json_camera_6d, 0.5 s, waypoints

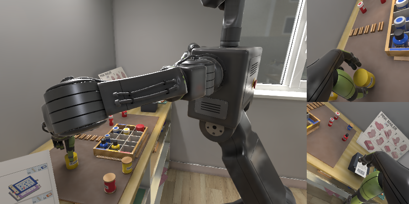R 140 -134 1145, 1 94 33, -97 -7 22, 96, tips 15 -12 123, 21 106 124, 4 106 125, -13 107 122, -28 104 102. L -330 208 718, 0 94 33, 45 29 -84, 52, tips 15 -13 124, 24 -80 126, 7 -80 125, -10 -40 66, -22 -40 59. Base. Camera 1301, 0 -94 -33
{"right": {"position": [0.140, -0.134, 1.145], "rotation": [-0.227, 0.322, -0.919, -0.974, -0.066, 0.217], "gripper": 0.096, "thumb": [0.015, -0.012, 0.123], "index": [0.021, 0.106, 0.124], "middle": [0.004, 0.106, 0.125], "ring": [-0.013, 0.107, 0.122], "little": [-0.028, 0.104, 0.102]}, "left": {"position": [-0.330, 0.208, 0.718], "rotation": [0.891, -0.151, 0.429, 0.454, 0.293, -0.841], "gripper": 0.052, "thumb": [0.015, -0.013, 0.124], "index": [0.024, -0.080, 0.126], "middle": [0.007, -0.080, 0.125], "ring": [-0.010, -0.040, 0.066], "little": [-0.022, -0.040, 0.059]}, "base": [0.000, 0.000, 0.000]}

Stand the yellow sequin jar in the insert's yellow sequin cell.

{"right": {"position": [0.140, -0.134, 1.145], "rotation": [-0.226, 0.322, -0.919, -0.974, -0.067, 0.216], "gripper": 0.096, "thumb": [0.015, -0.012, 0.123], "index": [0.021, 0.106, 0.124], "middle": [0.004, 0.106, 0.125], "ring": [-0.013, 0.107, 0.122], "little": [-0.028, 0.104, 0.102]}, "left": {"position": [-0.330, 0.216, 0.721], "rotation": [0.891, -0.146, 0.431, 0.455, 0.288, -0.843], "gripper": 0.026, "thumb": [0.015, -0.018, 0.125], "index": [0.024, -0.070, 0.126], "middle": [0.007, -0.071, 0.125], "ring": [-0.010, -0.040, 0.065], "little": [-0.022, -0.040, 0.059]}, "base": [0.000, 0.000, 0.000]}
